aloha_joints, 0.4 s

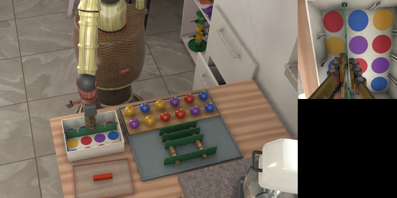R joints 32 27 32 90 0 31 -110, 516 -298 57, 0 0 -100, 98 -19 0, 7. Torso joints 200. Base. Camera 1717 -641 1557, -61 32 -73, 43 90 3
[0.550, 0.477, 0.552, 1.571, -0.007, 0.536, -1.924, 0.05, 0.200, 0.000, 0.000, 0.000]

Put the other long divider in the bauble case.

[0.550, 0.477, 0.552, 1.571, -0.008, 0.535, -1.923, 0.15, 0.200, 0.000, 0.000, 0.000]
